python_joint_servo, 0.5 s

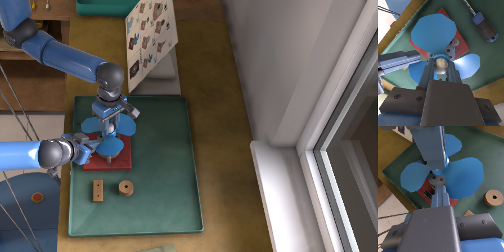R joints -17 -31 103 47 -34 -62, 324 -46 110, 52 58 -62, 75 -67 0, 0. L joints -37 1 99 0 -100 166, 371 -2 147, 0 0 -100, 77 64 0, 27. Torso joints 828. Base. Camera 353 -1001 1399, 16 62 -77, 99 -10 13
right.servo_j([-0.299, -0.546, 1.799, 0.817, -0.588, -1.084])
right.gripper.move(0.000)
left.servo_j([-0.640, 0.023, 1.726, 0.003, -1.753, 2.901])
left.gripper.move(0.027)
torso.move(0.828)
base.move(0.000, 0.000, 0.000)

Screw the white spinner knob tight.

left.servo_j([-0.637, 0.025, 1.722, 0.008, -1.755, 2.388])
left.gripper.move(0.019)
